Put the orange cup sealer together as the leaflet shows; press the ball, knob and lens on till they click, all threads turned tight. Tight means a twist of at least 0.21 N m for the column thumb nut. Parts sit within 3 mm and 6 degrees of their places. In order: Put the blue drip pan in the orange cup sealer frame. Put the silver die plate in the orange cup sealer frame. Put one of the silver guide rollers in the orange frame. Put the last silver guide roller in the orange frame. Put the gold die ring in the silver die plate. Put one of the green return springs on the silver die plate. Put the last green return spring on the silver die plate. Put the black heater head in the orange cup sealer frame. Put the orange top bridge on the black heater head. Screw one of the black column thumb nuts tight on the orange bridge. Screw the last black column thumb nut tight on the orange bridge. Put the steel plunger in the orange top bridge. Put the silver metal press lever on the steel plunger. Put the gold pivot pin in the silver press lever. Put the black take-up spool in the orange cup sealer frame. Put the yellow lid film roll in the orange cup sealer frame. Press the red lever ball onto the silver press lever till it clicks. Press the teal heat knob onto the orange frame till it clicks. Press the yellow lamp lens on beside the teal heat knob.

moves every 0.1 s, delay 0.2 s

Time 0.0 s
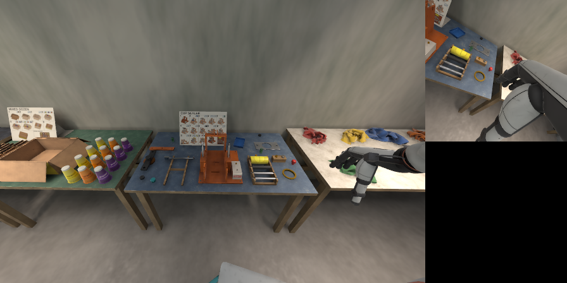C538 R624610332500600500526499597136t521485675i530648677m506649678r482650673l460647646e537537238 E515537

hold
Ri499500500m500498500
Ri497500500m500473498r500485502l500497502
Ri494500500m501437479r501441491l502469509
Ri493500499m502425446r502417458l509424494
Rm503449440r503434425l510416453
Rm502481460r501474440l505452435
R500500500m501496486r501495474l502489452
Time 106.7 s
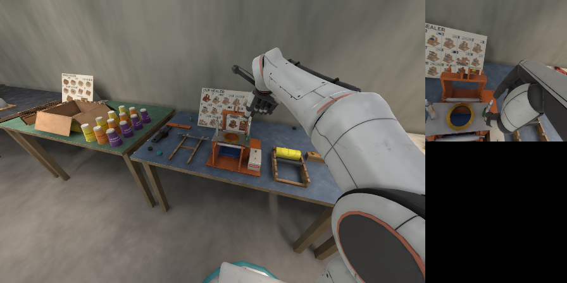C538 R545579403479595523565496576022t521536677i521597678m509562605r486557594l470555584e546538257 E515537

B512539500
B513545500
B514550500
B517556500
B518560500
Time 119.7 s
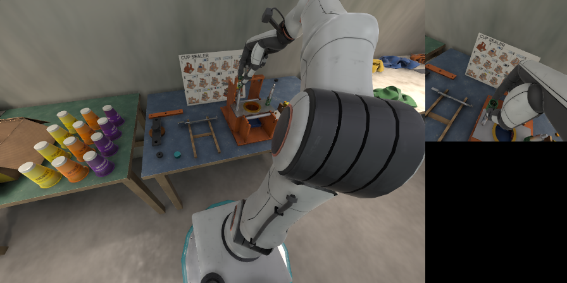C551 R533573397469595495475497597008t521546677i522586678m510564589r486560580l469559572e533532273 E485550

R501504501500500499500
R501504501
R500504500
R500505499
R500504499
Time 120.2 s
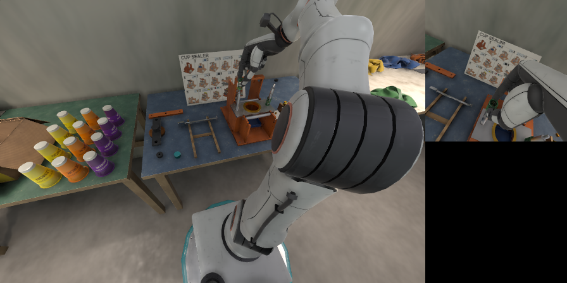C551 R533576398470595495475498597008t521546677i522586678m510564589r486560580l469559572e533532274 E485550

R500504499
R500505499
R500505499
R500504500
R500504500
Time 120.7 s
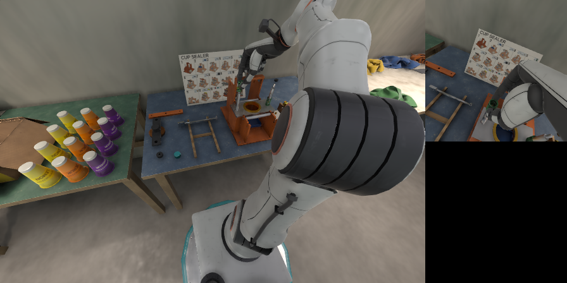C551 R533579398470595495475498597008t521546677i522586678m510564589r486560580l469559572e533532273 E485550

R500505499
R500505499
R500505499
R500503499
hold
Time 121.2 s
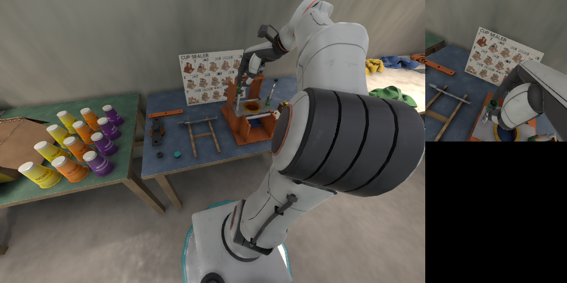C551 R533582398470595495475498597008t521546677i522586678m510564589r486560580l469559572e533532273 E485550

hold
R500515500
R500531500
R500538499
R501534499
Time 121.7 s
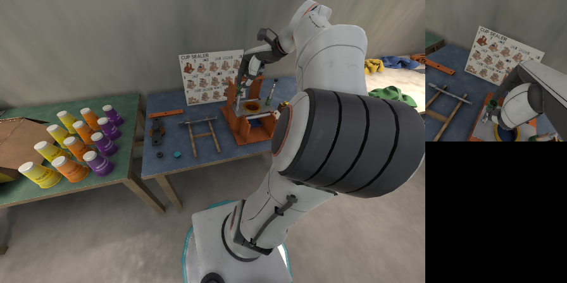C551 R533585398470595495475498597008t521546677i522586678m510564589r486560580l469559572e533532273 E485550

R501527499
R500521499
R500514499
R500509499
R500504499
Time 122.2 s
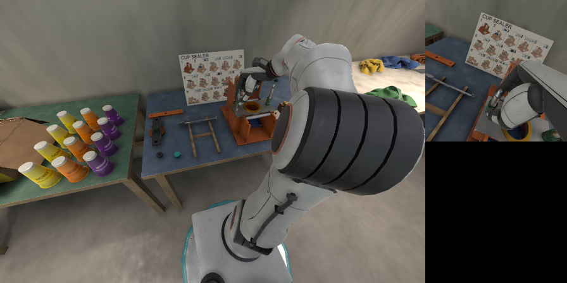C551 R533603398470595494475498597008t521546677i522586678m510564589r486560580l469559572e533532274 E485550

hold
R500499500
hold
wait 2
R500499499500500501500t501505499i500496499
Rt500501500i500499500
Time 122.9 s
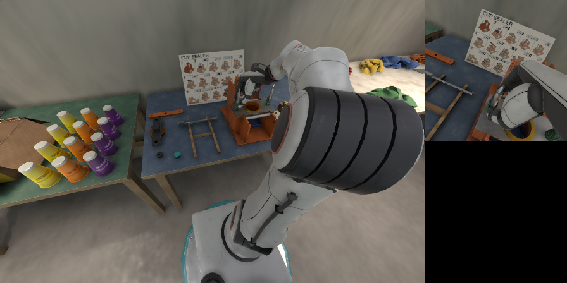C551 R533605398470595495475498597008t521546677i522586678m510564589r486560580l469559572e533532274 E485550

Rt500499500i500501500
Rt500498500i500501500
Rt500498500i500502500
Rt500498500i499503500
Rt500493500i499508500m500497504r500500504l501498503
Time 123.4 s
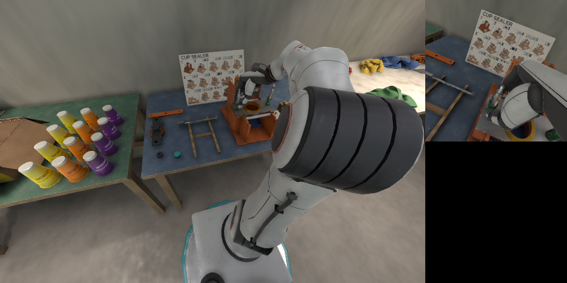C551 R533605398469595495475497597011t521543677i522588678m510564589r486560580l469559572e533532274 E485550

Rt500488500i499512500m500499505r500498505l501496505
Rt500488500i500512500m499499510r501496506l500499506
Rm499500507r500498508l500499504
hold
Rm500500503r500501505l501500502
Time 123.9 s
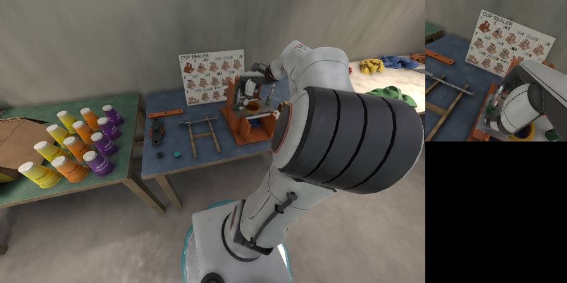C551 R533605398469595495475497597030t521530677i521602678m509562598r486556586l469557578e533532274 E485550

Rm500500503l501500502
Rm500500503r500500502l501500502
Rm500500503l500500503
Rm500500503
R500497500l500500502
R500491500
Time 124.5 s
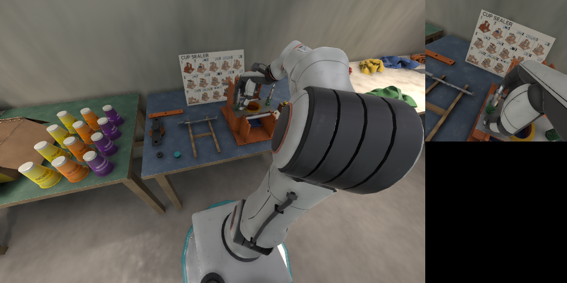C551 R533605398469595495475497597033t521528677i521604678m509562603r486557593l470556582e533532274 E485550

R500484499
R500480499
R500479499500499500500
R498480498501496499500
R496481496501494499500
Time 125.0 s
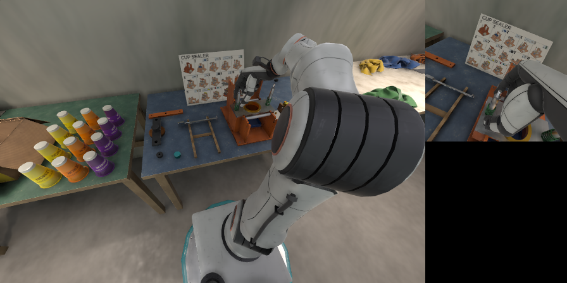C551 R533599398469595495475497597033t521528677i521604678m509562605r486557593l469556584e533532273 E485550

R493483494501493499500
R490485492501493500500
R488487491501493500500
R486489491501493500500
R484490490501492499500
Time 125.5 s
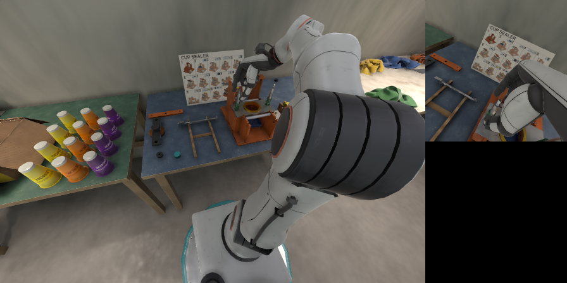C551 R530589396471596494465496594033t521529677i521604678m509562605r486557593l469556584e533532272 E485550

R482492490501492499500
R479493489501491500500
R473495488502489500500
R467497487502487499500
R462500487503486499500
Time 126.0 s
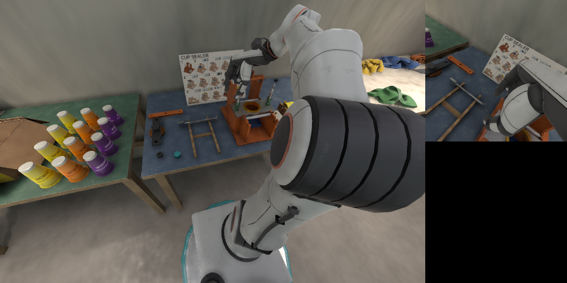C551 R521585390474596492452494587033t521529677i521604678m509562605r486557593l469556584e532532269 E485550

R456504488503484499500
R453508490503482499500
R452511492503482499500
R451514493503482499500
R451516495503482499500
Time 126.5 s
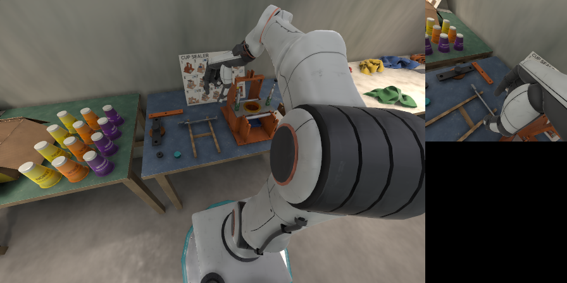C551 R500586384480598491429492570033t521529677i521604678m509562605r486557593l469556584e531532267 E485550

R451517498504482499500
R452518499504483500500
R451520500504482500500
R451521502503482500500
R451521503503483500500
